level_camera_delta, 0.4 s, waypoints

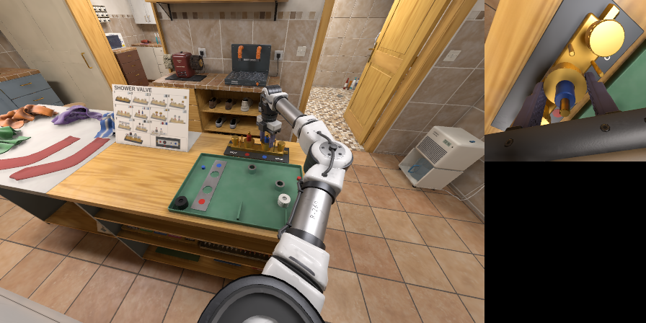R 117 448 640, 2 100 1, 59 0 -81, 52. Base. Camera 1381, 0 67 74, 100 0 0

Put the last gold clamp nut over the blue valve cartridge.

R500501501502604502490 B500500500
